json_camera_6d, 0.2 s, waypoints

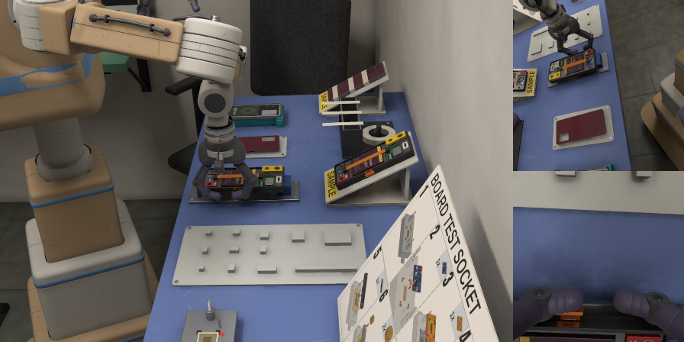R -61 59 1422, 6 86 51, -100 3 8, 21, tips 0 -19 130, 0 19 130. L -204 -349 1582, 21 94 -29, -91 29 30, 126, tips 0 75 146, 0 -74 147. Base. Camera 800, -6 -86 -51
{"right": {"position": [-0.061, 0.059, 1.422], "rotation": [-0.054, 0.516, -0.855, -0.997, 0.025, 0.079], "gripper": 0.021, "thumb": [0.000, -0.019, 0.130], "index": [0.000, 0.019, 0.130]}, "left": {"position": [-0.204, -0.349, 1.582], "rotation": [-0.364, -0.198, -0.910, -0.908, 0.292, 0.300], "gripper": 0.126, "thumb": [0.000, 0.075, 0.146], "index": [0.000, -0.074, 0.147]}, "base": [0.000, 0.000, 0.000]}

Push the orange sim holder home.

{"right": {"position": [-0.061, 0.055, 1.428], "rotation": [-0.054, 0.517, -0.854, -0.997, 0.025, 0.078], "gripper": 0.022, "thumb": [0.000, -0.019, 0.130], "index": [0.000, 0.018, 0.130]}, "left": {"position": [-0.205, -0.349, 1.582], "rotation": [-0.365, -0.197, -0.910, -0.908, 0.293, 0.301], "gripper": 0.126, "thumb": [0.000, 0.075, 0.146], "index": [0.000, -0.074, 0.147]}, "base": [0.000, 0.000, 0.000]}
